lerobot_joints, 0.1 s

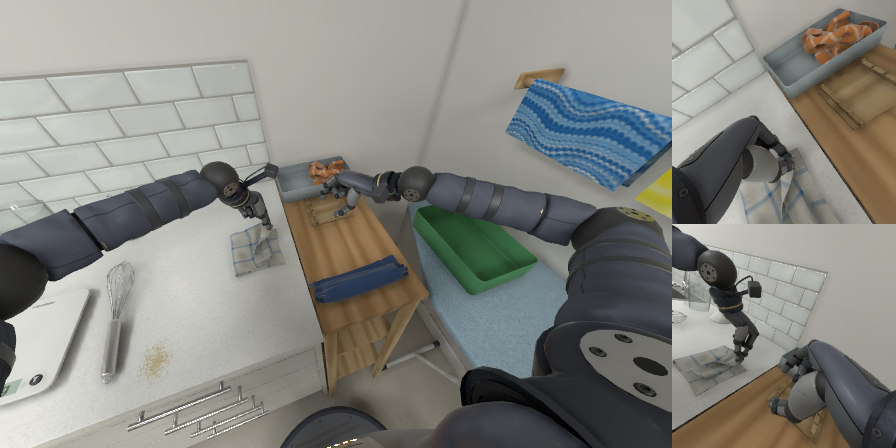R joints 61 66 -69 112 71 -23 29, 567 -175 1041, 23 50 -84, 84 33 43, 25, tips 15 19 124, 15 75 126, 6 44 74, -10 40 66, -21 39 59. L joints 86 17 -96 72 74 -59 62, 638 -5 960, -22 -20 -95, -97 8 21, 0, tips 16 -39 125, 17 -52 126, 7 -45 63, -10 -43 56, -22 -42 51. Torso joints 730. Base. Head -20 46. Camera 126 -28 1443, 66 -24 -72, -34 -94 0
{"right_j1.pos": 61.3, "right_j2.pos": 66.2, "right_j3.pos": -69.2, "right_j4.pos": 112.1, "right_j5.pos": 71.0, "right_j6.pos": -23.3, "right_j7.pos": 29.2, "right_grip.pos": 26, "right_thumb_x.pos": 14.8, "right_thumb_y.pos": 18.8, "right_thumb_z.pos": 124.1, "right_index_x.pos": 15.5, "right_index_y.pos": 74.7, "right_index_z.pos": 125.5, "right_middle_x.pos": 6.2, "right_middle_y.pos": 43.8, "right_middle_z.pos": 73.9, "right_ring_x.pos": -9.8, "right_ring_y.pos": 40.1, "right_ring_z.pos": 65.9, "right_little_x.pos": -21.3, "right_little_y.pos": 38.9, "right_little_z.pos": 59.4, "left_j1.pos": 86.1, "left_j2.pos": 16.6, "left_j3.pos": -95.8, "left_j4.pos": 72.2, "left_j5.pos": 73.6, "left_j6.pos": -58.9, "left_j7.pos": 61.7, "left_grip.pos": 0, "left_thumb_x.pos": 15.6, "left_thumb_y.pos": -39.2, "left_thumb_z.pos": 125.0, "left_index_x.pos": 16.6, "left_index_y.pos": -51.7, "left_index_z.pos": 125.6, "left_middle_x.pos": 6.7, "left_middle_y.pos": -45.1, "left_middle_z.pos": 63.0, "left_ring_x.pos": -9.9, "left_ring_y.pos": -43.3, "left_ring_z.pos": 55.9, "left_little_x.pos": -21.8, "left_little_y.pos": -42.1, "left_little_z.pos": 50.6, "t1.pos": 730.4, "forward.pos": 0.0, "left.pos": 0.0, "turn_left.pos": 0.0, "pan.pos": -20.1, "tilt.pos": 45.7}

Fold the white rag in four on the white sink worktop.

{"right_j1.pos": 61.3, "right_j2.pos": 66.2, "right_j3.pos": -69.2, "right_j4.pos": 112.1, "right_j5.pos": 71.0, "right_j6.pos": -23.3, "right_j7.pos": 29.2, "right_grip.pos": 26, "right_thumb_x.pos": 14.9, "right_thumb_y.pos": 18.6, "right_thumb_z.pos": 124.2, "right_index_x.pos": 15.4, "right_index_y.pos": 74.7, "right_index_z.pos": 125.5, "right_middle_x.pos": 6.2, "right_middle_y.pos": 43.8, "right_middle_z.pos": 74.0, "right_ring_x.pos": -9.8, "right_ring_y.pos": 40.1, "right_ring_z.pos": 65.9, "right_little_x.pos": -21.1, "right_little_y.pos": 38.9, "right_little_z.pos": 59.1, "left_j1.pos": 85.5, "left_j2.pos": 16.3, "left_j3.pos": -95.9, "left_j4.pos": 72.6, "left_j5.pos": 71.0, "left_j6.pos": -59.0, "left_j7.pos": 69.1, "left_grip.pos": 0, "left_thumb_x.pos": 17.6, "left_thumb_y.pos": -64.9, "left_thumb_z.pos": 113.5, "left_index_x.pos": 21.3, "left_index_y.pos": -27.4, "left_index_z.pos": 114.0, "left_middle_x.pos": 6.7, "left_middle_y.pos": -45.2, "left_middle_z.pos": 63.0, "left_ring_x.pos": -10.1, "left_ring_y.pos": -43.1, "left_ring_z.pos": 55.7, "left_little_x.pos": -21.1, "left_little_y.pos": -41.2, "left_little_z.pos": 51.4, "t1.pos": 730.4, "forward.pos": 0.0, "left.pos": 0.0, "turn_left.pos": 0.0, "pan.pos": -20.1, "tilt.pos": 45.7}
